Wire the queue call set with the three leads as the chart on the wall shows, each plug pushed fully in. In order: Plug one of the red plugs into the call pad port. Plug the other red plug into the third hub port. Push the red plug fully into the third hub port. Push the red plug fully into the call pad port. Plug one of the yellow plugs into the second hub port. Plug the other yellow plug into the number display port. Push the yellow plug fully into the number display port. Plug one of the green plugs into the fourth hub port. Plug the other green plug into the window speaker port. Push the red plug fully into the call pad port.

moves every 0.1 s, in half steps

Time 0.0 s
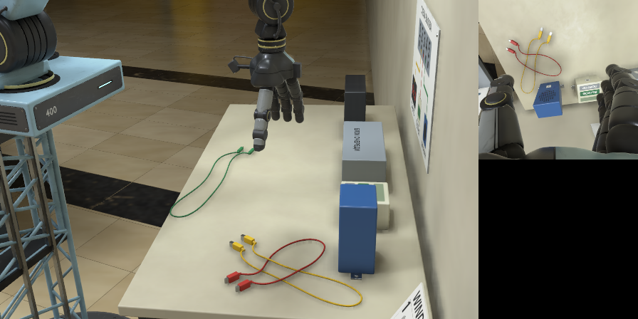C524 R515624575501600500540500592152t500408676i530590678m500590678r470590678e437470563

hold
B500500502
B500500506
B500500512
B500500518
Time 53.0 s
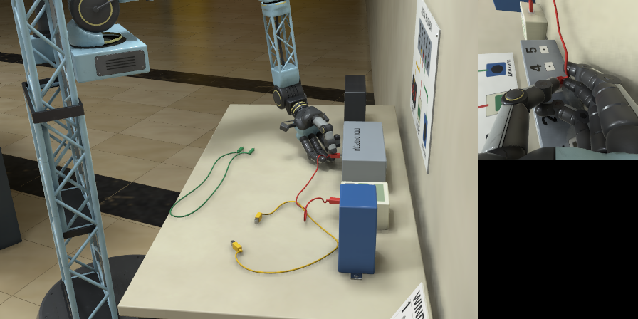C524 R562685675540539417487592537005t500491672i530515679m500519680r470475643e510546729

R512498493
R512498493
R513498492
R516498491
R516498491
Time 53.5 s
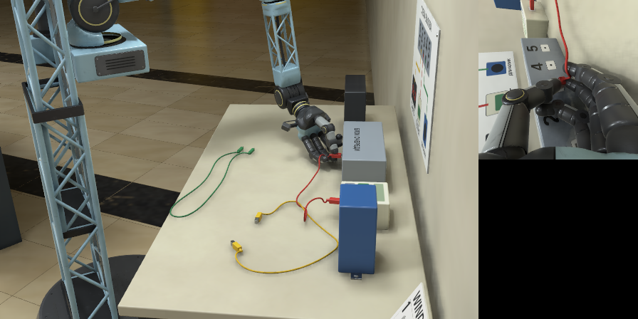C524 R564684674540539417487592537003t500495670i530515678m500521681r470475643e510545728

R516498491
R512500493r500499494
hold
R507500497
R500502500r500500499
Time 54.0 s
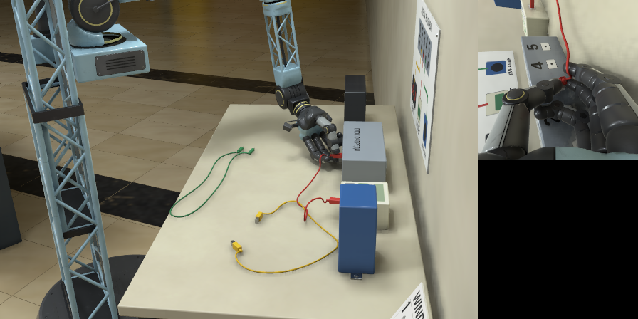C524 R564684674541539417487592537003t500495669i530515678m500522681r470474637e510546728

R499502502r500499498
R496502502
hold
hold
Rt500494500m500497498
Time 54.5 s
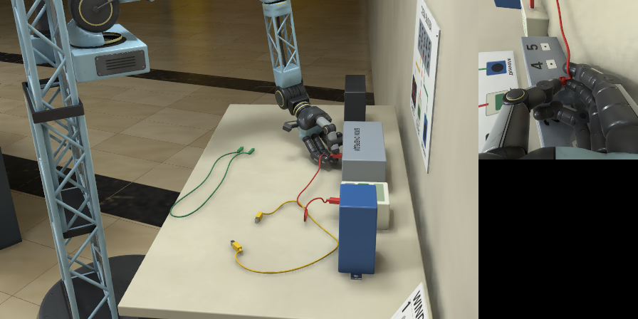C524 R564684674541538417487592537003t500495670i530515678m500522681r470473635e510546728

Rt500484502m500510500
Rt500485501m500509500
Rt500486501m500511500
R500500500t500496503m500504499
Rt500501504m500500498
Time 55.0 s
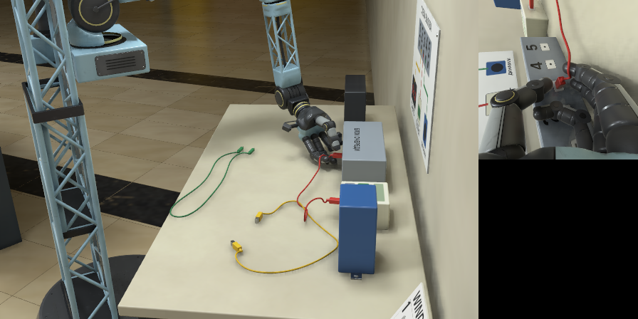C524 R564685674540539417487592537030t500479672i530515678m500532680r470473635e510546729

hold
Rt500503502
Rt500501501
hold
Rt500500501
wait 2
R500500507
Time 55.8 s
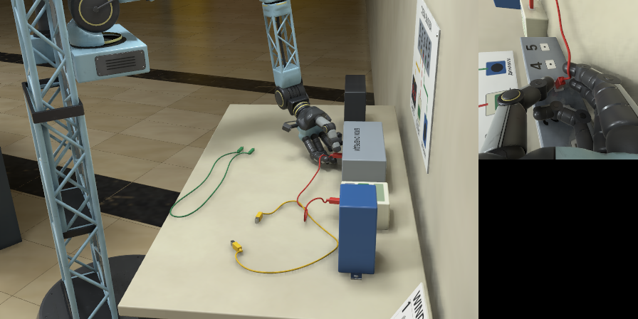C524 R564685674540539417487592537026t500481676i530515678m500530679r470473635e510546728

R499498516
R497494529509500501500
R496490541519500503500
R495486547533500505500e492430466
R495484550543500505500e489412444
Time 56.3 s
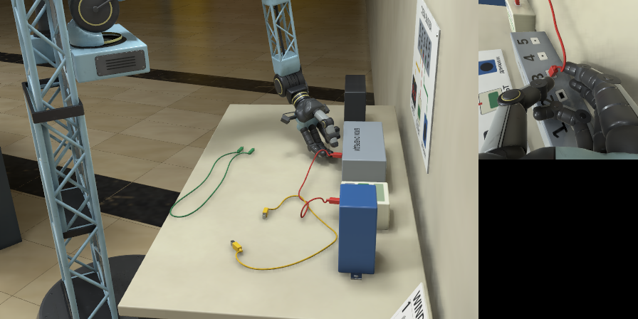C524 R563683684540554425485584552026t500481676i530515679m500530679r470473635e508537726

R494480534551500503500e487402423
R492482519557500502500e483404407
R490484510558502500500m500500499e481412396
R490486510557504498500
R492486509557504495500
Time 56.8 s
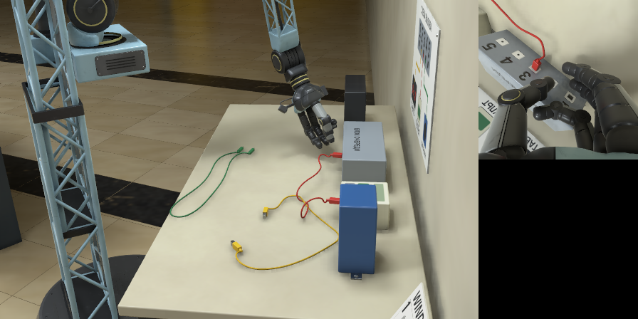C524 R561679691540582460487549586025t500481676i530515678m500530678r470473635e504514703

R493488507553504493500e481454400
R492492504545504494500e485470405
R493494507535504495500e488486403
R496496502519502496500e493498428
R499498497508500498500
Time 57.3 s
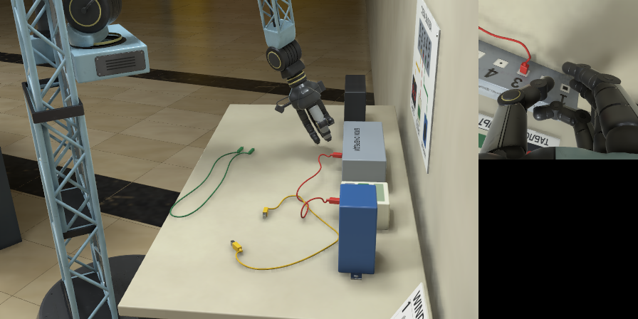C524 R559677692544588484491522597026t500481676i530515678m500530678r470473635e500507681

hold
hold
R498482496497502501500t500494500i500575500m500498500r500552544
R496466495494502501500i500610479m500496500r500636533
R496470495491502506500m500496500r500644509
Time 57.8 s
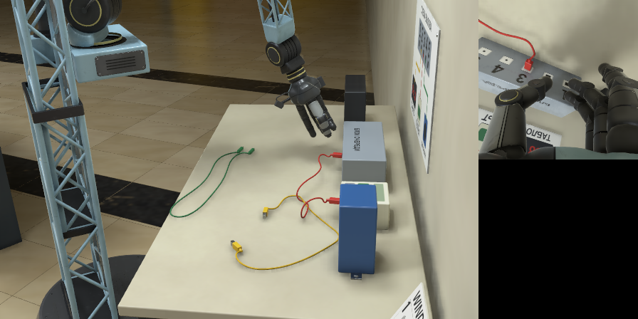C524 R559673691543589482492523597028t500477676i530599675m500528678r470559685e498504681

R497482491490504510500t500498500m500496500
R502486494489504512500i500513489m500496500
R499484494489504512500m500500501
R499484494491504513500t500504499i500500499m500495499r500501499e490490558
R500488493495506514500t500500499i500501499m500499500r500501499e497494512
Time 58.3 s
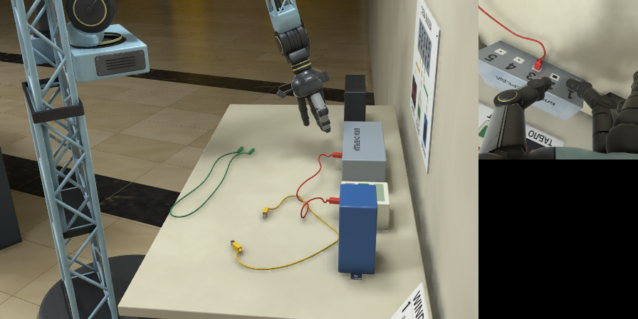C524 R558669690532591474492530595023t500477676i530623658m500523678r470623658e495499699

R500494493502506516500t500499500m500498500r500501499e501500470
R501496496503504517500
R499494494503504517500
R499492494506504516500
R497494493506504516500
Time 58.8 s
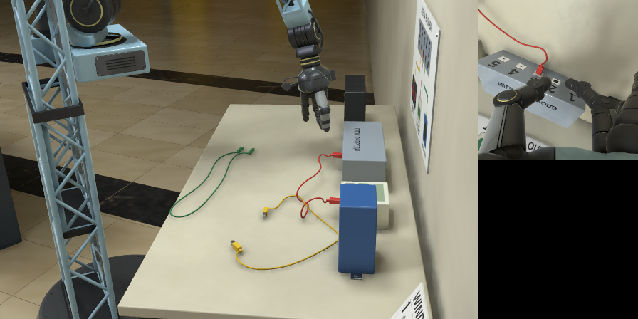C524 R558667688517596476492525596023t500476676i530625657m500522678r470624657e495499686

R498494492510506517500e502510433
R498492489521508519500e497510416
R498492484530508520500e492516393
R496492481534508514500e486516389
R493494481538508501500e474506393
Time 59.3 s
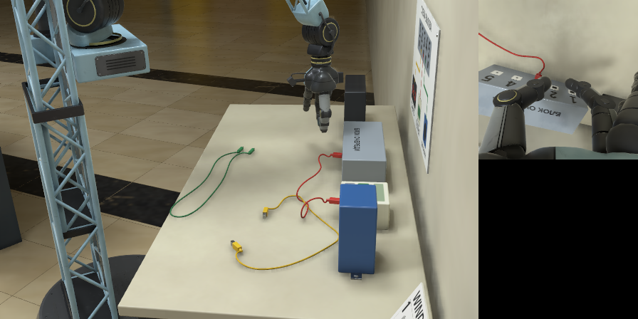C524 R557666685503600498496502600024t500476676i530625657m500522678r470624657e494502663

R493494481537510491500e464500396
R491496477526510479500e466484443
R489500478510510468500
R488502485500512464500
R490502490497510469500
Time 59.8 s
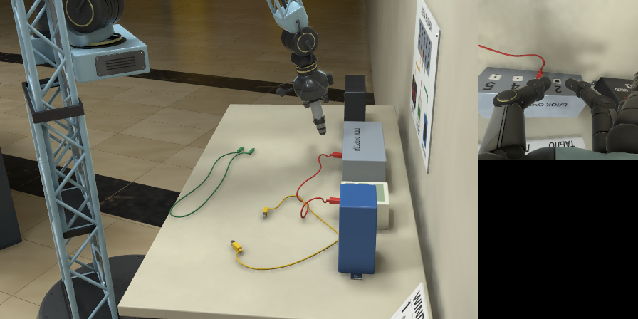C524 R555665681527596511503488599024t500476676i530625657m500522678r470624657e488496657

R492502487494506474500
R493502488491506477500e514486604
R494502494491506477500
R496504492490506479500e515504588
R496508492489506473500e519516586
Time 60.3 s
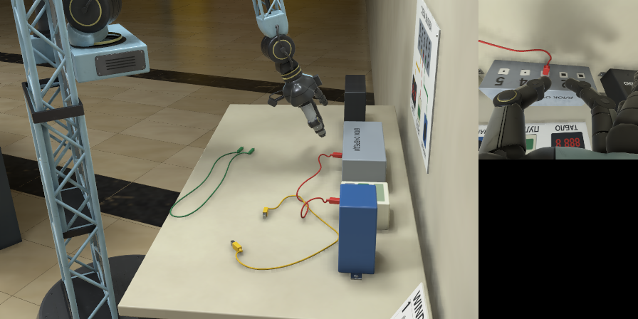C524 R554666678547588503507493600024t500476676i530625657m500522678r470624657e491494680

R493512488487510465500e529534592
R494516484486512459500e539554592
R500524483485512461500e548572576
R502530482488510468500e548580554
R506536485493508478500e540572534
